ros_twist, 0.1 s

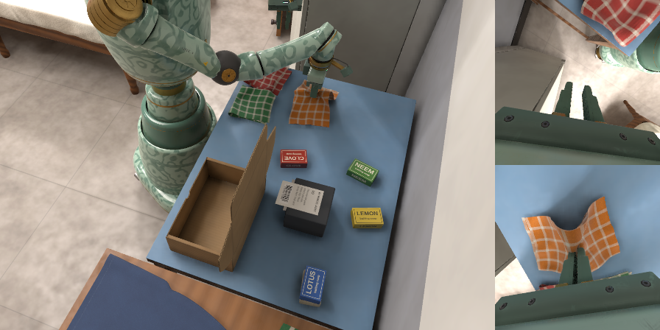R 513 27 70, -1 -1 -100, 3 -100 1, 3. L 329 279 97, -1 -1 -100, -94 -33 1, 18. Base. Camera 638 -946 1063, -19 53 -83, 94 34 0

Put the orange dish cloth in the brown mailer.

right_twist: {linear: {x: -0.007, y: -0.012, z: 0.124}, angular: {x: 0.00, y: 0.00, z: 0.00}}
right_gripper: {position: 0.004}
left_twist: {linear: {x: 0.000, y: 0.000, z: 0.000}, angular: {x: 0.00, y: 0.00, z: 0.00}}
left_gripper: {position: 0.018}
cmd_vel: {linear: {x: 0.000, y: 0.000}, angular: {z: 0.00}}
